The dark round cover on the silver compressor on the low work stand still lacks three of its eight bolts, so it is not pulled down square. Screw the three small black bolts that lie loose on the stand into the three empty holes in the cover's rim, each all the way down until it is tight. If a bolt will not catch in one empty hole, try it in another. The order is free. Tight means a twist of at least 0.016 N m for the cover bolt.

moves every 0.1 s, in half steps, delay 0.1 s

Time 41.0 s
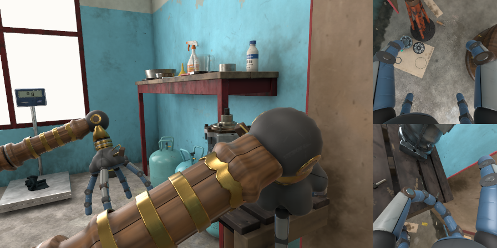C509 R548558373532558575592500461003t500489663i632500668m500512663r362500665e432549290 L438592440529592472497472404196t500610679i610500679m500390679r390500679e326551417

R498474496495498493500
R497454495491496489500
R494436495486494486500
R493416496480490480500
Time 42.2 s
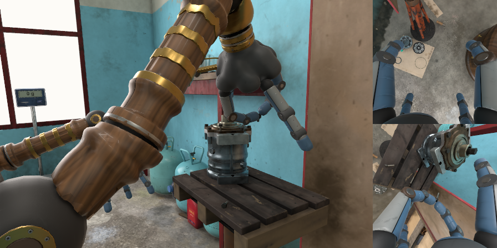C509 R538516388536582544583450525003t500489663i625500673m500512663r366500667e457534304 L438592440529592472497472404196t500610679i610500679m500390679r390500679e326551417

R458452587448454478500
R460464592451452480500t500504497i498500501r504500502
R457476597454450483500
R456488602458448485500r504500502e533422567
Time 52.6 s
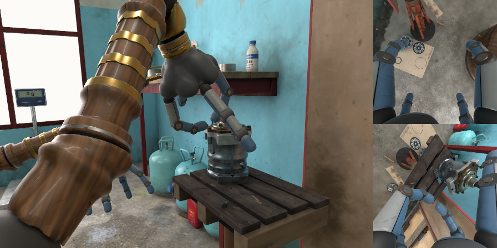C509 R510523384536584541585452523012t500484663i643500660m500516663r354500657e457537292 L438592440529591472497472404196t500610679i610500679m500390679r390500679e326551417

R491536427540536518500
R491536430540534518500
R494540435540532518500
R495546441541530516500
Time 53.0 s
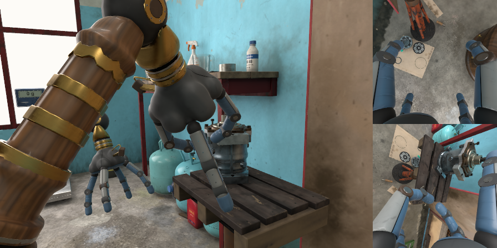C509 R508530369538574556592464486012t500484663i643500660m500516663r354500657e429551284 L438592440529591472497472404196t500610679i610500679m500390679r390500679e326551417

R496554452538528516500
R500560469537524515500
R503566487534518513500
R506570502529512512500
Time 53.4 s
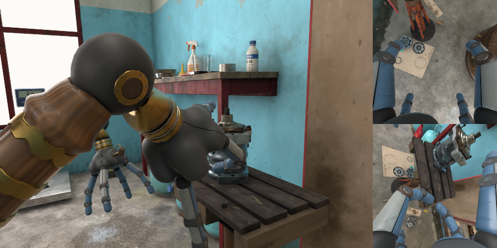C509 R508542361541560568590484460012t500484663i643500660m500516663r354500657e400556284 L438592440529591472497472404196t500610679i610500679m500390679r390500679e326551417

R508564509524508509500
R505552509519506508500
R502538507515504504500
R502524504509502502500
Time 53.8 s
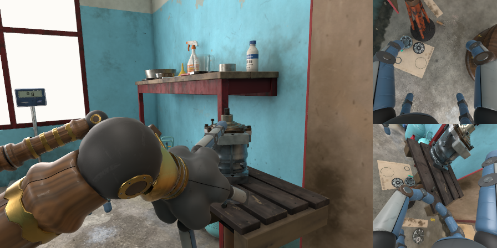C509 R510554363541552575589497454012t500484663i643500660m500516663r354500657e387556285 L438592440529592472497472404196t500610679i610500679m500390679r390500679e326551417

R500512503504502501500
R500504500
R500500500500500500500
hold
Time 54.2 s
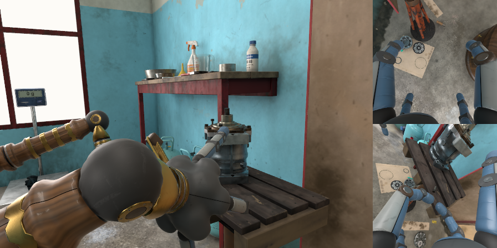C509 R510557364541549577588500452012t500484663i643500660m500516663r354500657e385556286 L438592440529591472497472404196t500610679i610500679m500390679r390500679e326551417

hold
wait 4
R502504507t500497500m500503499
R507510516t500495500m500505499
R515518528501498498500
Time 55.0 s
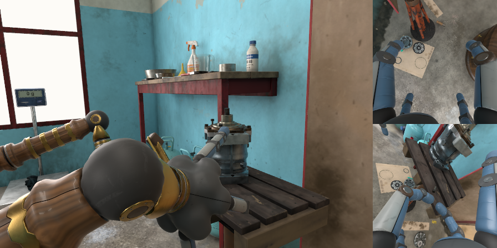C509 R510558364541549577588500453013t500484663i643500660m500516663r354500657e386556286 L438592440529592472497472404196t500610679i610500679m500390679r390500679e326551417

R519524537503496500500
R519526537
R517522530500498500500
R509516518
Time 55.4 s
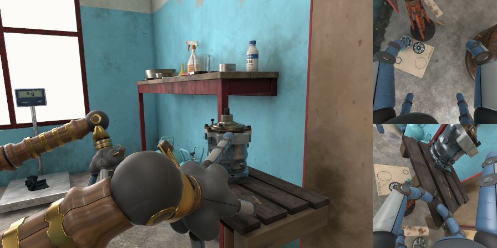C509 R514563372540548578589501454022t500479663i643500660m500521662r354500657e391556285 L438592440529592472497472404196t500610679i610500679m500390679r390500679e326551417

R504508508
hold
hold
R498500499
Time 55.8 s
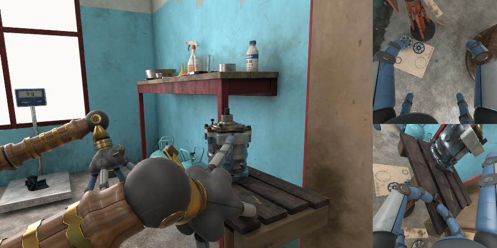C509 R516565375539548578589500455022t500479663i643500660m500521662r354500657e393556285 L438592440529591472497472404196t500610679i610500679m500390679r390500679e326551417

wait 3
R498500499
R498502499
R498506499
R500506500
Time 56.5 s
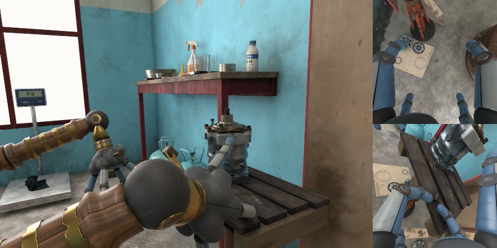C509 R516566374539548578589500455022t500479663i643500660m500521662r354500657e393556285 L438592440529592472497472404196t500610679i610500679m500390679r390500679e326551417

R500506500
R498506499m500500501
R498498499
Rt500500501
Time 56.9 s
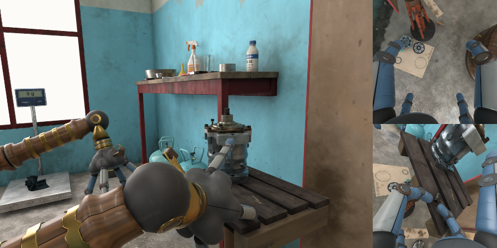C509 R516567375540548578589500455021t500480662i643500660m500521662r354500657e393556285 L438592441529591472497472404196t500610679i610500679m500390679r390500679e326551417

hold
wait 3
Rt500504500i503500497m500496500
Rt500505500m500495500
R501500498t500505500m500495500
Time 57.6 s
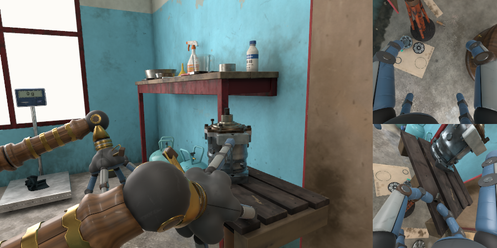C509 R516566375539548578589500455017t500482663i643500660m500519663r354500657e393556285 L438592440529591472497472404196t500610679i610500679m500390679r390500679e326551417

Rt500505500i503500497m500494500
Rt500505500m499495500
Rt500505500m499494499
Rt500505500m499494499
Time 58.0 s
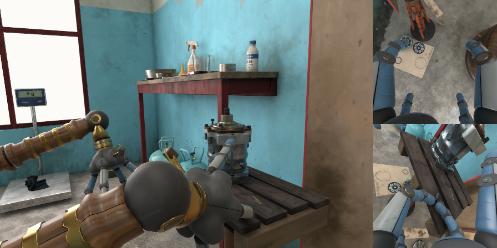C509 R516567375539548578589500455005t500488663i642500661m500513663r354500657e393556285 L438592440529591472497472404196t500610679i610500679m500390679r390500679e326551417

Rt500502500m500497500
Rt500502498i503500497m500496497r502500502
Rt500503496i499500501m499494494r507500506
Ri496500503r508500506
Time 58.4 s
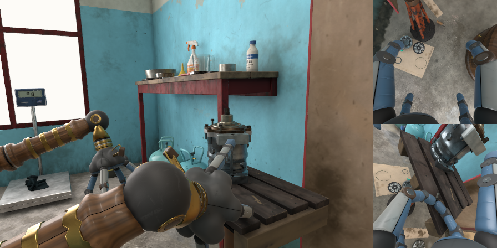C509 R516566374539548578589500455003t500489664i642500661m501512665r354500658e393556285 L438592440529591472497472404196t500610679i610500679m500390679r390500679e326551417

Rt500505497i494500504m499493495r508500506
Ri494500504r508500506
Ri492500506r508500505
R498500499t500504497i492500505r508500505
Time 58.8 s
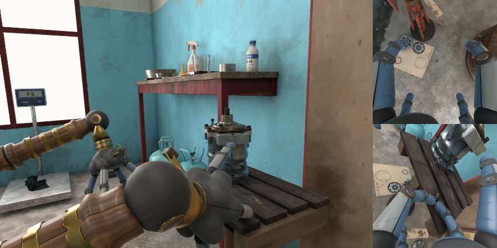C509 R516566374539548578589500455003t500490663i634500667m501512664r365500666e393556285 L438592440529591472497472404196t500610679i610500679m500390679r390500679e326551417

Ri493500505r508500505
hold
Ri497500502r506500504
Ri499500500r505500503
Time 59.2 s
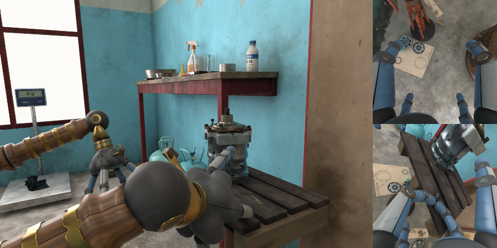C509 R516566374539548578589500455003t500490663i628500672m501512664r374500671e393556285 L438592440529592472497472404196t500610679i610500679m500390679r390500679e326551417

hold
Ri499500500
Ri497500501
Ri496500502m499492494
hold
R498496499
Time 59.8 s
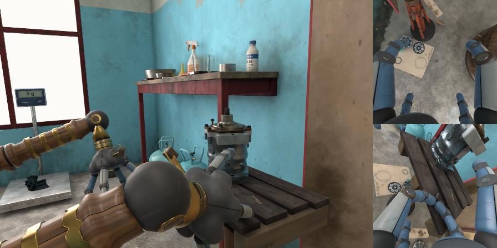C509 R516566374539548578589500455003t500490663i623500674m501512664r378500674e393556285 L438592440529591472497472404196t500610679i610500679m500390679r390500679e326551417

R498490496
R495480488t500503498m500493496
R488474477i504500498m500494496r496500498
R483468467i506500497r494500497
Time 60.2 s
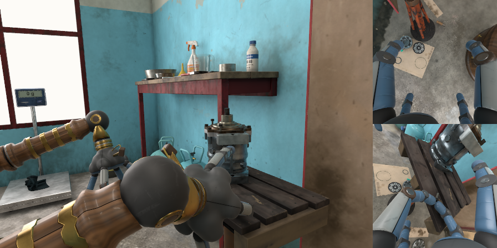C509 R515565373539549578589500455003t500490663i622500674m500512664r378500674e393556285 L438592440529592472497472404196t500610679i610500679m500390679r390500679e326551417

R481470463i507500496r493500496
R486476470i505500497r495500497
R490486481m499493495
R496492489i501500499m499494495r499500499
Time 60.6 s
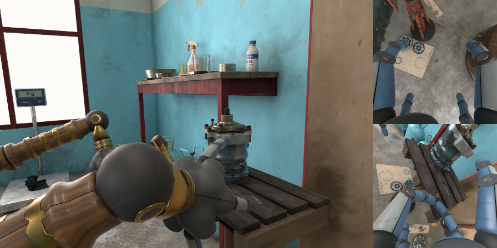C509 R512559367540548578589500455003t500489664i629500671m500512664r371500671e388556285 L438592440529591472497472404196t500610679i610500679m500390679r390500679e326551417

Ri501500499r499500499
hold
R500500500i502500499m500494496r498500499
hold
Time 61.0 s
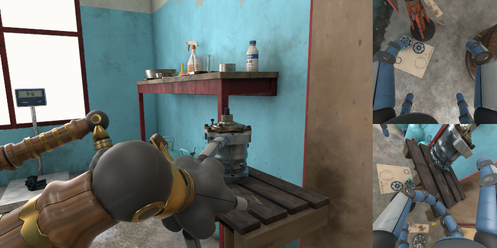C509 R511558365539548578589500455003t500489664i630500669m500512664r370500669e388556285 L438592440529592472497472404196t500610679i610500679m500390679r390500679e326551417

hold
R498490499498500499500
R497480497495500496500
R497462495491500492500
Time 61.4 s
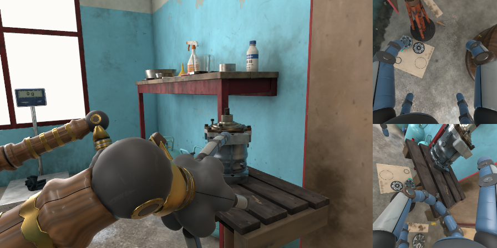C509 R511557366540549578589500455003t500489664i632500669m500512664r368500669e388556285 L438592440529592472497472404196t500610679i610500679m500390679r390500679e326551417

R495444493483498489500
R497424495478498486500
R497410497472496484500
R499408507466492485500
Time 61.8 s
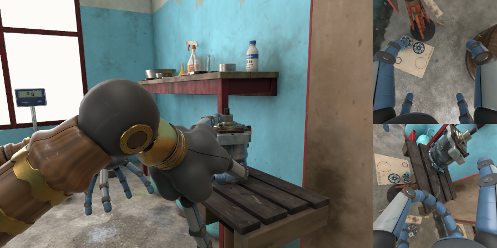C509 R511544364544556571589485457003t500489664i632500669m500512664r368500669e393556284 L438592440529591472497472404196t500610679i610500679m500390679r390500679e326551417

R505416519465490486500i499500500r501500500
R511426530465486489500t500504497i497500502m500493495r503500501
R515438538465484492500i496500502r504500502
R517450543465484495500r503500502
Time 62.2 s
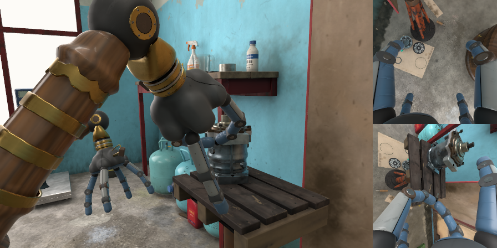C509 R512527369545568558590466471003t500489664i630500670m500512664r371500670e418554284 L438592440529592472497472404196t500610679i610500679m500390679r390500679e326551417

R517454545466482497500
R517454548466482497500t500503498i501500500m500494496r499500500
R517456551466480497500r499500500
R519458552466480497500
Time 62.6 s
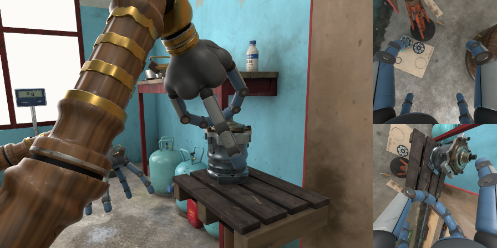C509 R516518379540581544591458493003t500489664i628500671m500511664r372500671e448542290 L438592440529592472497472404196t500610679i610500679m500390679r390500679e326551417

R516462550470482498500t500504497e609412526
R514470543474486499500i498500501m500493495r502500501e608406499
R514476533477488499500t500505496i497500501e596404492
R514476533480486499500i496500502r503500502e582406498
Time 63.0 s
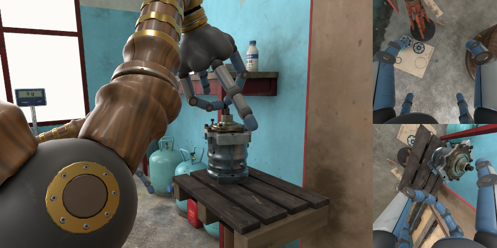C509 R520511389537588528590458514002t500489664i627500671m500511664r373500671e473523296 L438592441529592472497472404196t500610679i610500679m500390679r390500679e326551417

R515476536479484500500i496500502r504500502e571404512
R522474552472478500500i496500502e563394540
R526472572466470500500e552384569
R530478585465466502500r502500501e533388588
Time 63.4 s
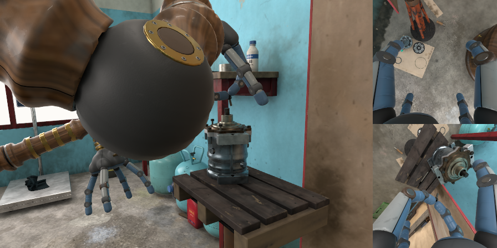C509 R524506399535593514586462535002t500489664i622500674m500511664r377500674e489501300 L438592440529592472497472404196t500610679i610500679m500390679r390500679e326551417

R535486592468462504500e515396594
R534496591472460505500e501406595
R532502587475460505500e491410589
R530508580478462505500e480420590
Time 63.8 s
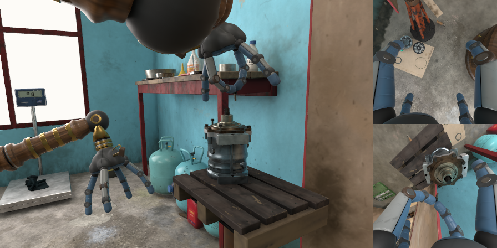C509 R532504418529596499572479566003t500489664i622500674m500511664r378500674e494476320 L438592441529592472497472404196t500610679i610500679m500390679r390500679e326551417

R527512570482466506500
R524516562483470504500
R524524549487474503500
R520532538490478502500
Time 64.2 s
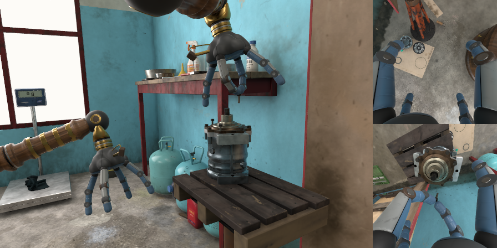C509 R538507433525596490555494583003t500489664i622500674m500511664r378500674e487460341 L438592441529592472497472404196t500610679i610500679m500390679r390500679e326552417

R516540518492484501500
R509546505494488500500
R508544496497492500500
R507538495497496500500t500504497
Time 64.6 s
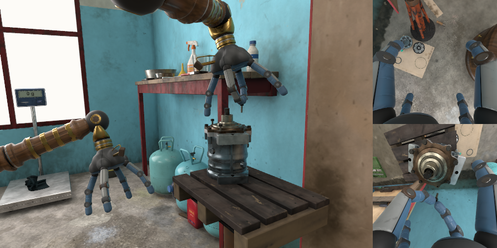C509 R541515437524596486546501589003t500489664i622500674m500511664r378500674e479456352 L438592441529592472497472404196t500610679i610500679m500390679r390500679e326552417

R504526495497498500500i502500499m500494496r498500499
R500516497i505500498m500495496r495500497
R498508496500498500500i507500497r493500496
Ri506500497r494500496
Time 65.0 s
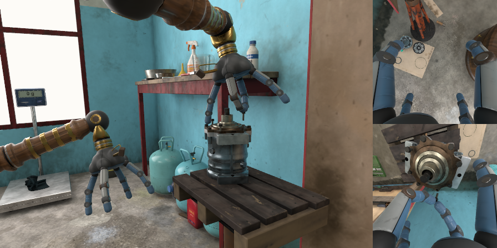C509 R542520436524596485544503590003t500489664i624500673m500512664r377500673e477458354 L438592441529591472497472404196t500610679i610500679m500390679r390500679e326551417

R500500494501500498500t500503497i504500497r495500497
R498498496
hold
hold
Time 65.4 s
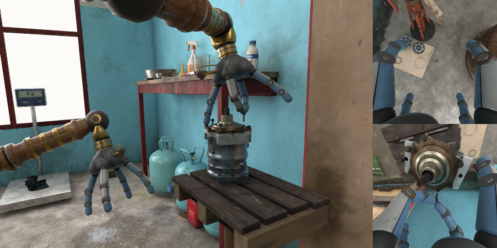C509 R542521436524596485544503590003t500489663i630500669m500512664r369500669e477459353 L438592441529591472497472404196t500610679i610500679m500390679r390500679e326552417

hold
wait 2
R497496495
hold
R498498496
